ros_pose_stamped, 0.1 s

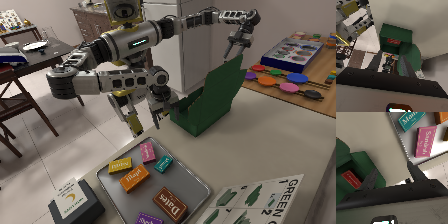R 427 -124 105, 8 0 -100, -26 -97 -2, 82. L 403 339 218, 0 -71 -70, 100 -1 0, 50. Base. Camera 864 -435 604, -62 45 -64, 65 75 -10
right_pose: {position: {x: 0.4275, y: -0.1239, z: 0.1053}, orientation: {x: -0.991, y: 0.132, z: -0.039, w: 0.004}}
right_gripper: {position: 0.0817}
left_pose: {position: {x: 0.4034, y: 0.3385, z: 0.2182}, orientation: {x: 0.655, y: 0.650, z: -0.272, w: 0.272}}
left_gripper: {position: 0.0501}
base: {forward: 0.0000, left: 0.0000, turn_left: 0.000}

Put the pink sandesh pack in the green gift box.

right_pose: {position: {x: 0.4276, y: -0.1760, z: 0.0993}, orientation: {x: -0.986, y: 0.166, z: -0.024, w: 0.001}}
left_pose: {position: {x: 0.4033, y: 0.3385, z: 0.2180}, orientation: {x: 0.655, y: 0.650, z: -0.272, w: 0.271}}
base: {forward: 0.0000, left: -0.0001, turn_left: 0.000}
